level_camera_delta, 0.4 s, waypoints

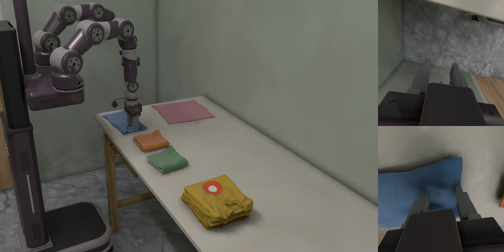R -259 850 1814, 0 100 2, 52 1 -86, 52. L -319 727 2221, -1 100 -1, -86 -1 -51, 39. Base. Camera 1648, 1 42 91, 100 -3 0

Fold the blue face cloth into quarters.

R497505505499500501490 L501500500 B500500500
